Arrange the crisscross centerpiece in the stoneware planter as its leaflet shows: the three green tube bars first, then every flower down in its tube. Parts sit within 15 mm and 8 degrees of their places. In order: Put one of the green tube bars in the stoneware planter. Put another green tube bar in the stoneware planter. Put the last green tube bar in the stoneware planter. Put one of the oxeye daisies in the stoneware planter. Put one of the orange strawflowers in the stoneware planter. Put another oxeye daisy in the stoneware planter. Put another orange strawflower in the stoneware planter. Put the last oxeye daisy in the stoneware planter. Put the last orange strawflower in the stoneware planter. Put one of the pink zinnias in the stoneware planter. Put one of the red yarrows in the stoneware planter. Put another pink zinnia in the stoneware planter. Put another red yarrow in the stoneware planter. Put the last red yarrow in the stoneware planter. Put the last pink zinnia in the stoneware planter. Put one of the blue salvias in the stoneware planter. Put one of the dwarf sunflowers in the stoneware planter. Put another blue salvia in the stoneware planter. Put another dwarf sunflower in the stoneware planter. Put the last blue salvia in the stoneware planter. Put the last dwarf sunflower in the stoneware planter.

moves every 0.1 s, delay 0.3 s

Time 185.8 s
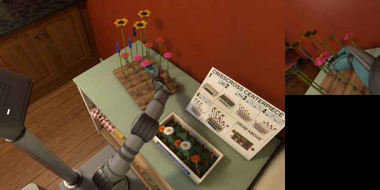C555 R500703444421516560561504579000t513532604i514546605m505537558e497662329

R499479502
hold
hold
hold
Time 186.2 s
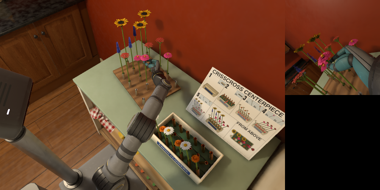C555 R499693445421516560561504579000t513532604i514546605m505537558e494659328

hold
hold
B496493500
B489482500
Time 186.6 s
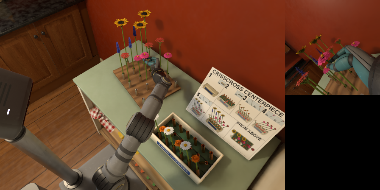C555 R499690446421516560561504579000t513532604i514546605m505537558e494658328

B480469500
B472458500
B467450500
B465446500
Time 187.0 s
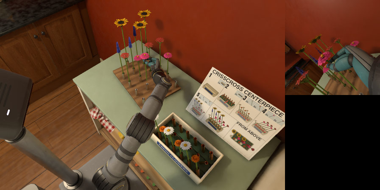C555 R499690444421516559561504579000t513532604i514546605m505537558e494658324

B465446500
B467449500
B472456500
B479467500
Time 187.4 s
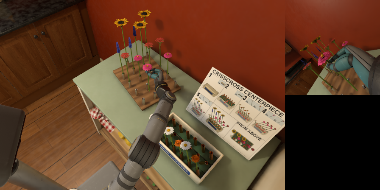C555 R502690424421516560561504579000t513532604i514546605m505537558e497658303

B487480500
hold
R500501502
hold
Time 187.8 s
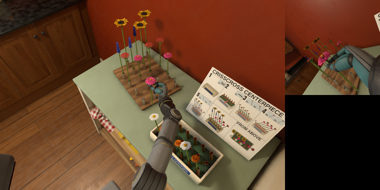C555 R506689401421516560561504579000t513532604i514546605m505537558e501658282

hold
hold
hold
hold
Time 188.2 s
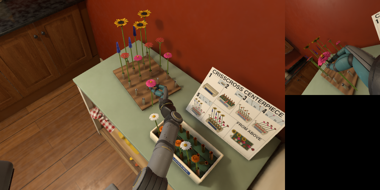C555 R506690398421516560561504579000t513532604i514546605m505537558e501658279

R504496494501499501500
R509492486503498502500
R520491472505497504500
R530493460506496505500
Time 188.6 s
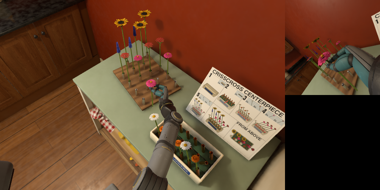C555 R506690398421516560561504579000t513532604i514546605m505537558e501658279

R539496450507496506500
R544499444507495506500
R546501442508495506500
R548503441507495506500
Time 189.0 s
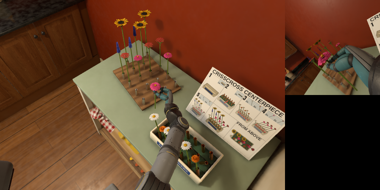C555 R512687389419510558558502581000t513532604i514546605m505537558e502656276

R548504442507495506500
R549505442507495505500
R550506443507495505500
R550508444507495505500
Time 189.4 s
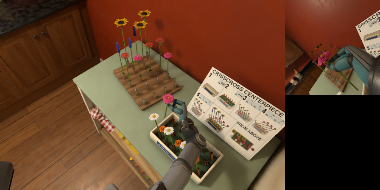C555 R524687374417501555555500583000t513532604i514546605m505537558e507656269

R549510446506495505500
R545512451507495506500
R535513461507495506500
R524514473506496505500
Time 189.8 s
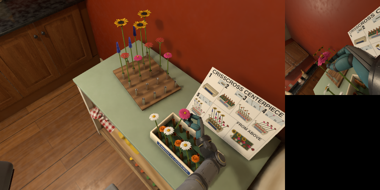C555 R540688356414493551551497586000t513532604i514546605m505537558e514660263

R513510486504497503500
R506506494
hold
R500500499501500501500
